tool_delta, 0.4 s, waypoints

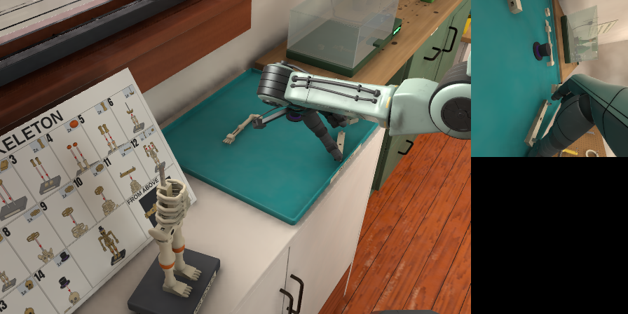R 243 658 893, 63 76 -16, 25 0 97, 78, tips 20 -10 148, 20 122 150, 8 52 89, -13 48 80. Camera 694, 0 63 78, 100 0 0

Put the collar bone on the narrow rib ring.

R508499509500501500499t500500500i500500500m500500500r500500499
